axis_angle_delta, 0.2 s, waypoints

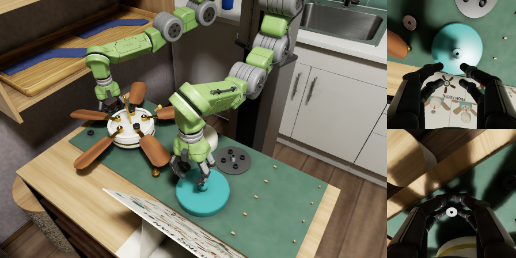R 563 -182 25, -1 0 -100, -98 21 0, 0, tips 19 -6 146, 18 7 146, -18 18 146, -18 -18 146. L 535 348 139, 0 0 -100, -50 87 0, 31, tips 19 23 146, 18 -24 147, -18 -23 146, -18 24 147. Base. Camera 812 760 786, -41 -59 -69, -81 59 -3

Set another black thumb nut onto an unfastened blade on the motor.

right position: 0.0 0.0 0.7; thumb: 0.0 0.2 -0.1; index: 0.0 -0.5 -0.2; middle: 0.0 -0.5 -0.2; ring: 0.0 0.5 -0.2
left position: 0.0 0.0 0.0; gripper: 3.1; index: 0.0 0.0 0.0; middle: 0.0 0.0 0.0; ring: 0.0 0.0 -0.1
base: 0.0 0.0 0.0
